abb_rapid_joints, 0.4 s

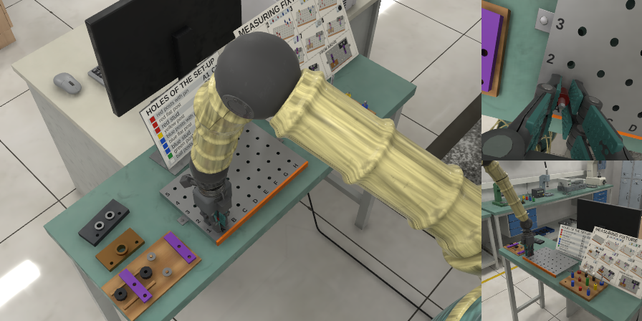R joints 122 -11 -9 105 38 -22 -22, 713 -223 43, 1 0 -100, -16 -99 0, 13. Torso joints 767. Camera 223 309 1212, 37 -49 -79, -82 -57 -3
MoveAbsJ [122.2,-10.6,-9.2,104.7,37.8,-21.8,-22.3], vmax, fine, tool0;
g_MoveTo 13.1;
Set_torso [767.2];

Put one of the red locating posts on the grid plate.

MoveAbsJ [122.0,-10.7,-9.3,104.7,38.6,-22.0,-23.0], vmax, fine, tool0;
g_MoveTo 0.1;
